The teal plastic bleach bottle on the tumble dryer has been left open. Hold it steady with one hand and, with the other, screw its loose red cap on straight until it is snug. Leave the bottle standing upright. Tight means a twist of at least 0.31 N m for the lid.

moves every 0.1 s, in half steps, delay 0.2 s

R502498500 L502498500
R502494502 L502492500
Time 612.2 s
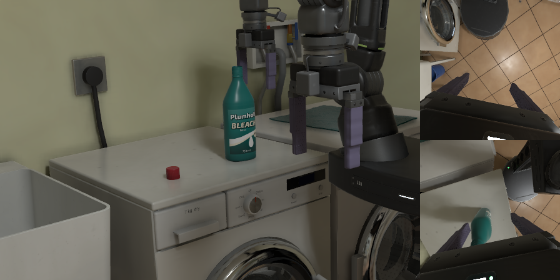C514 R525577716500600500558500418110e596495672 L542577521500600500558500418110e614504565

R502480502e500482500 L502480502e500482500
R502462502e500464500 L502464502e502464500
R502452502e500456500 L502452502e500456500
R502450500e502458500 L502450500e500458500
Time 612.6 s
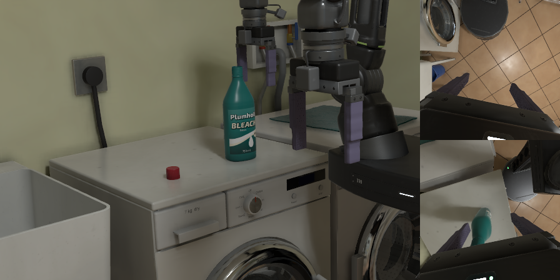C514 R525574716500600500558500418110e596493672 L542574521500600500558500418110e614503565

R502454500e502460500 L502452500e500458500
R502464500e498460500 L502464500e500460500
R502480502e498466500 L502480502e500466500
hold
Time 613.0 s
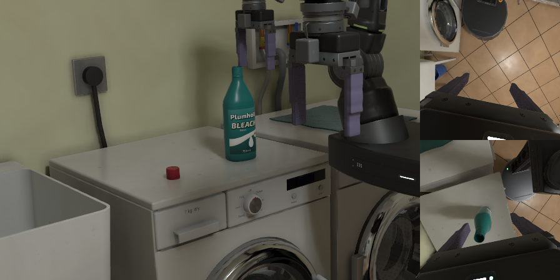C514 R525564716500600500558500418110e596484672 L542563521500600500558500418110e614493565

hold
hold
hold
L501498504500502502500
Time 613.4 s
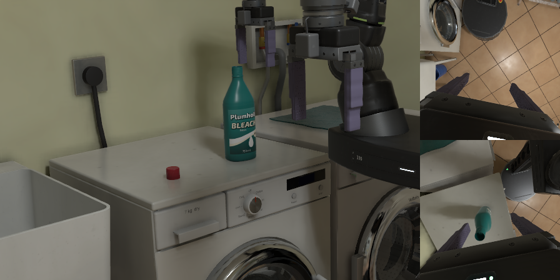C514 R525562716500600500558500418110e595480672 L542562521500600500558500418110e614489565

R500498510 L492500520502506508500
R496498519 L481502541505512515500
R481506517 L469506571507520523500
R464518506 L462508593509524529500
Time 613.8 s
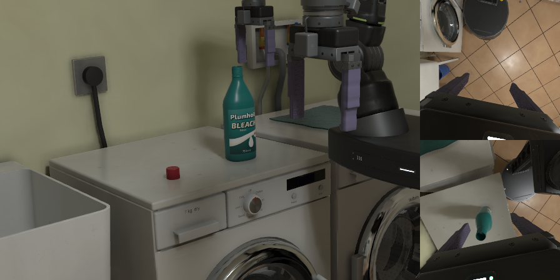C514 R524562718500600500558500418110e594479673 L539563525494600502554505416110e617488566

R456524494500492500500 L456510606509526533500
R453526484500484502500 L454512615509526533500
R454528478500476502500 L457514618511526530500
R453528476500470502500 L462514621511526530500
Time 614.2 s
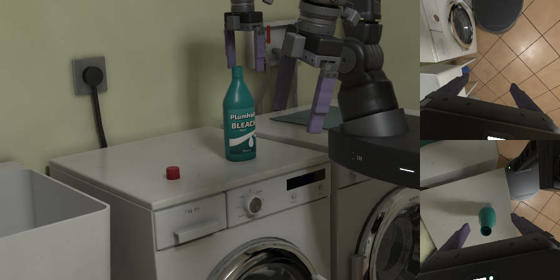C514 R515567717501600500562500422110e587479679 L530566548473596512534521408110e627484567

R455530473500466500500 L466516622511526532500
R459530472500466500460 L468516622511526532500
R458530470500468502460 L472516621511526532500
R458530470500466502460 L476518622511526532500
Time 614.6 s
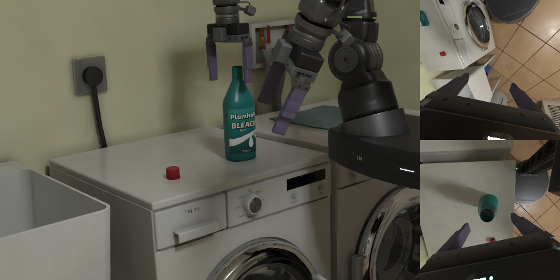C514 R506573712501600500578499437110e582480684 L522569572458587524512532406110e631483568

R460530470498466502500 L480518621511526532500
R462532470498468502460 L483520623511526532500
R462532470500468502465 L486520618509526531500
R465530471500468500500 L491520613509524529500e457518475
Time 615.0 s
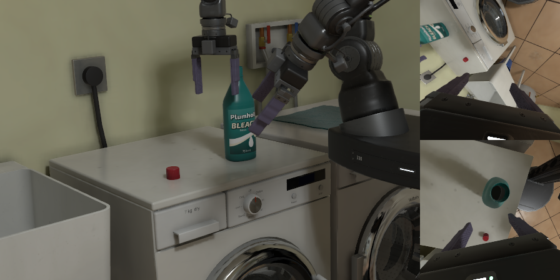C514 R496581706500600500591500459092e574481689 L517573599445573540485539409110e630483568

R470526474500472500500 L494516600510522526500e455526465
R477522479500478502500 L497514587510518524500e453532457
R479520478500478502500 L500512580509518523500e451528474
R474524475500474502500 L500512592510520524500e438518514
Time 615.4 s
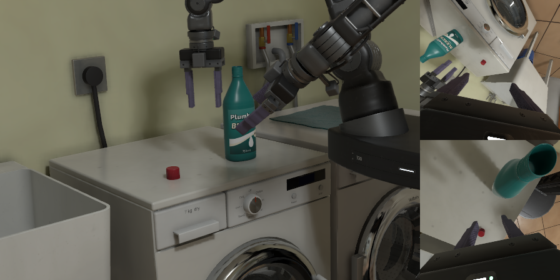C514 R488588699500600500598500482062e565484693 L515578625439557556460538417110e619489561

R469532472500470500500 L499516613511524528500e423518542
R467538471500468500500 L496520620509524533500e412528547
R468538468500468502500 L498520619509524533500
R470538468500466502500 L503518620511526532500
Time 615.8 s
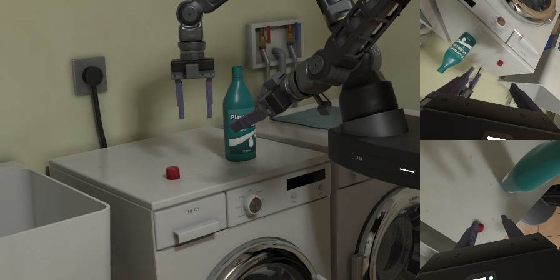C514 R482594694501600500600499502062e558487695 L515582645440543568441535427110e608492565

R470538468498466502500 L507518621511526532500e415548577
R473540469498468500500 L507520621511526532500e427548603
R473540471500468500500 L507520623511526532500e437554613
R477540470500466502500 L510518615511526532500e445564592
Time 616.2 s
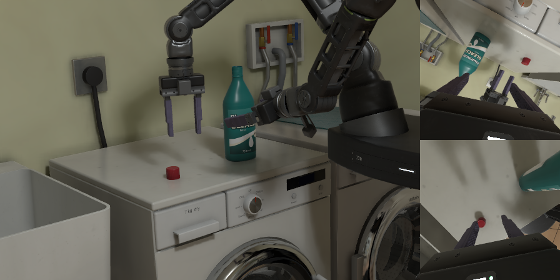C514 R475603687500600500596500527062e549492698 L515587672447524581422523442110e589501578

R480536474500466502500 L509514603511526532500
R487530478500472502500e471526509 L508512582509522529500
R490522484500480502500 L508508562507518523500
R496512493500488500500 L507504539505512513500
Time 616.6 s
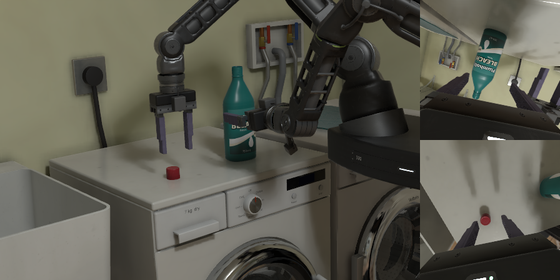C514 R469612681500600500586500550062e540498699 L516591696461506592408507460110e576515598

R499506494 L505502521
L504498509
hold
hold
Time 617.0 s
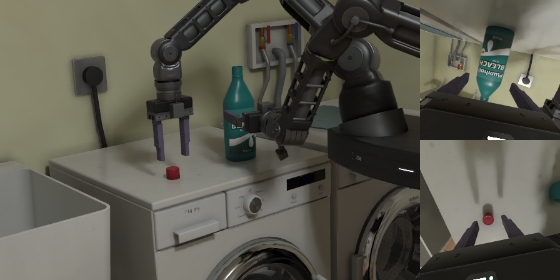C514 R468615679500600500582500557062e536502700 L517592704467500594406500467110e573523604

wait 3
R504496499
L503496497
R504496499
L504498499
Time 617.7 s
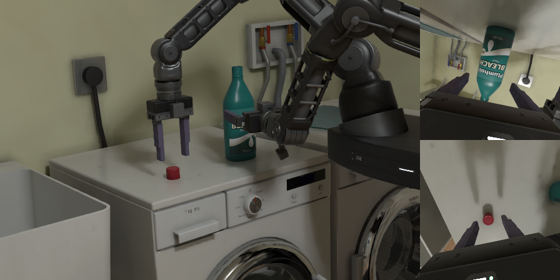C514 R468615680500600500582500557062e536502700 L517592704467500594406500467110e573523604

hold
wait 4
R501508496 L496500517
R498518492500498502495 L488502538
R497528495 L482504555
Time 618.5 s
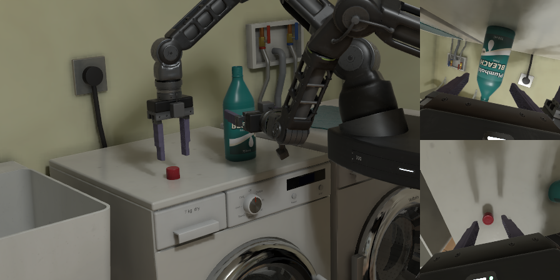C514 R468615680500600500582500557062e537501700 L517592704467500594406500467110e573522604

R499536496500498500495 L480500564500500502495
R499536496 L479500562
R502530498500498500495 L484500555500500500495
R502520498500498502495 L488498540
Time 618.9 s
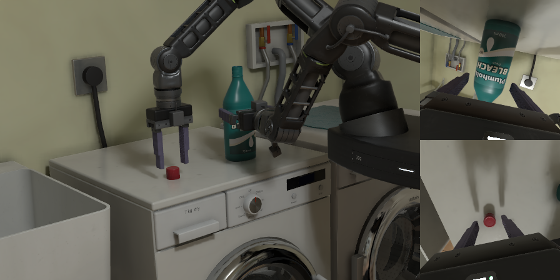C514 R467621678500600500582500558059e533505700 L513593715467500594406500467110e572528610

R502512500 L496498526500500500495
R504506499500500500495 L499496513
R504502499500500500495 L501498506500500500495
R502498500500500500495 L502498502500498500495
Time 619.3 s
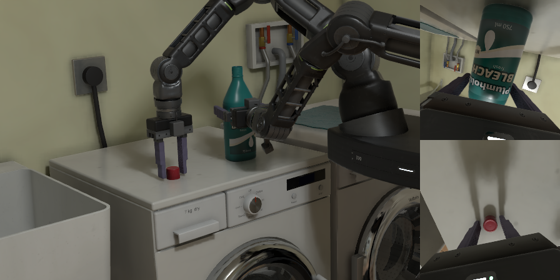C514 R467627678500600500581500559052e531507700 L510593725467500595405500467105e572533616

R502496500500500500495 L502498500500498500495
R502498500500500500495 L502498500500500500495
R502498500500500500495 L502500500500500500495
R502498500500500500495 L504498499500500500495
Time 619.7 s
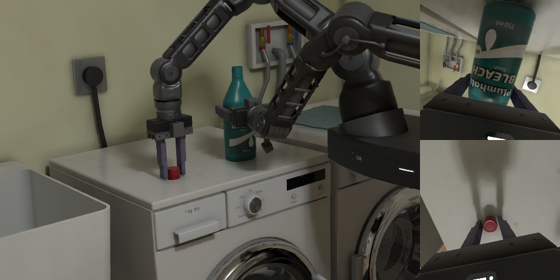C514 R467627678500600500581500559039e530507700 L509593726467500594406500467093e572533616

R502498500500500502495 L504498499500500500495
R504498499500500502495 L504498499500500500495
L502498500500500500495
R502496500500500500495
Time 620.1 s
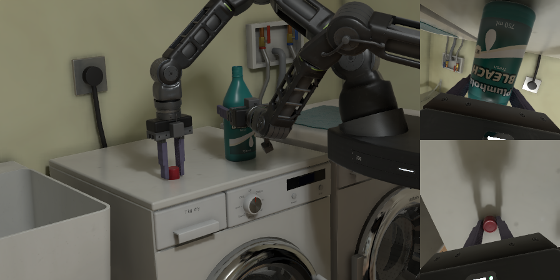C514 R467627678500600500581500559035e531507700 L509593726467500594406500467086e572533616

R504484499500502500500 L502498500500500500495
R506470501500502500504 L502498500500500500504
R512450508500502500500
R522434514
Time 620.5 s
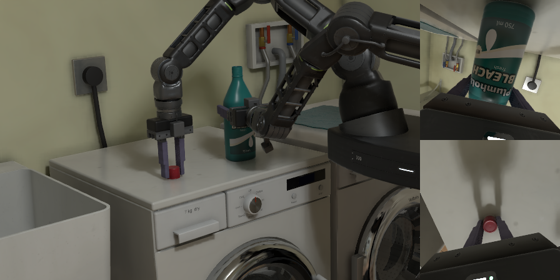C514 R467626678500600500581500558035e531507700 L509593726467500594406500467084e572533616

R531420520500502498500
R538414524500504498500
R541412528
R546414531500502498500
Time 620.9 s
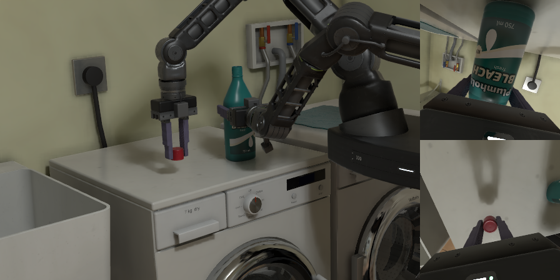C514 R471613681500600500582500557035e540498699 L509593726467500594406500467083e572533616

R550416532500502498500
R551418534500502498500
R553420535500502498500
R555422537500502498500
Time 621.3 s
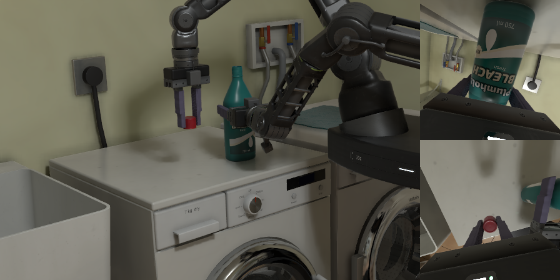C514 R480594687499600500583500555035e556488696 L509593726467500594406500467083e572533616

R558424538500504498500
R558426540
R561428544500502498500e558488466
R562434546500502498500
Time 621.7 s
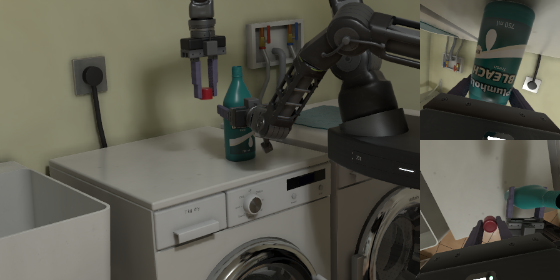C514 R492577695500600500584501554035e572482689 L509593726467500594406500467083e572533616

R559444544500502500500
R554454541500504500500
R547468535
R535482527
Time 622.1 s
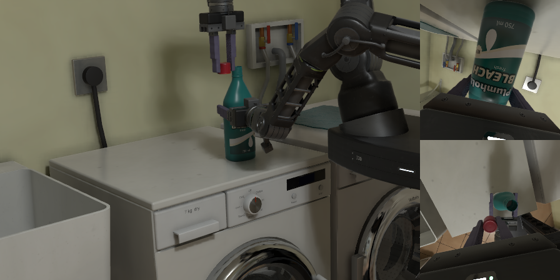C514 R504563705499600499585501552035e585479682 L509593726467500594406500467083e572533616

R522492517502500498500
R512496509
R507498503
hold
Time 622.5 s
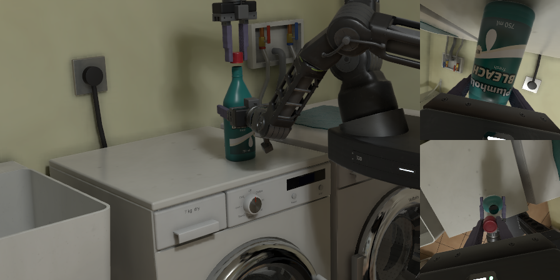C514 R512558711500600499586500551035e590479680 L509593726467500594406500467083e572533616

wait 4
R502500498
hold
hold
hold
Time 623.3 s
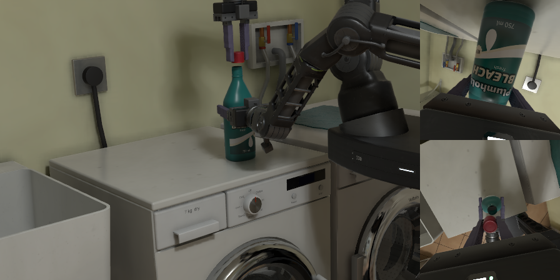C514 R512559711500600500586500551035e590479680 L509593726467500594406500467083e572533616

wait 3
R502498508
R502500518
R501502524
R500502527
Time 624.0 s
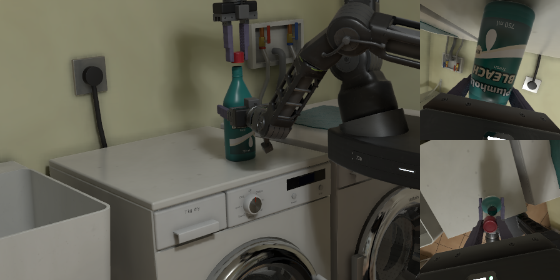C514 R512559713500600500586500551035e590479680 L509593726467500594406500467083e572533616

R499504523
R502506516
R502506510502500502500
R503506503
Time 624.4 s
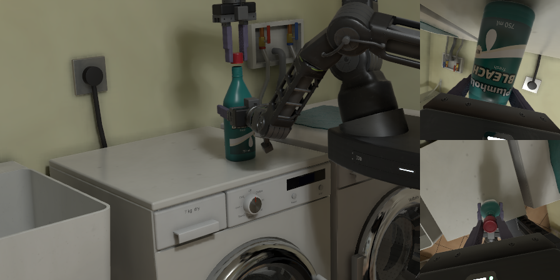C514 R512560718500600499586500551035e587480682 L509593726467500594406500467083e572533616

R502506502
R502508500
R502508500e493498495
R502506500
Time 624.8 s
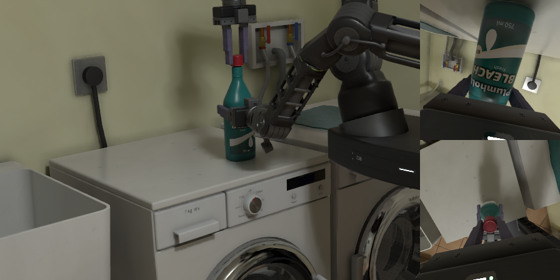C514 R512562719500600500586500551035e587480682 L509593726467500594406500467083e572533616

R502506500
hold
hold
R502504498500516500500
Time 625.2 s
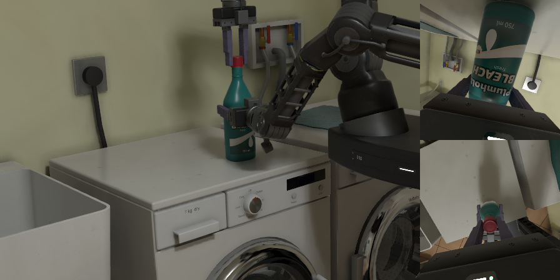C514 R512562719500600500586500551035e586479682 L509593726467500594406500467083e572533616

R500502498500532500500
R499502496500538502500
R503502497500540502500
R505502497500540500500
